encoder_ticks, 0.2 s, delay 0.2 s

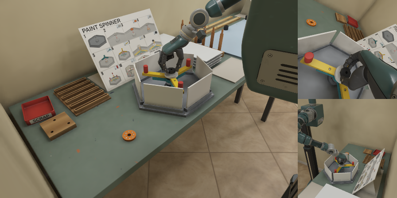R joints 79 81 -113 107 92 -23 -21, 439 -300 103, -1 0 -100, 77 64 -1, 26, tips 18 27 124, 24 66 124, 6 69 125, -10 43 56, -22 42 51. Torso joints 865. Base. Camera 59 376 529, 48 -64 -60, -82 -57 -5
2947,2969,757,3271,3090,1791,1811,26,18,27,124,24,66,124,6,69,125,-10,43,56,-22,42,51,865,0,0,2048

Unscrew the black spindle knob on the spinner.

2866,2928,889,3155,3434,1601,1264,11,12,50,117,23,57,122,6,57,121,-10,42,57,-21,41,51,861,0,0,2048
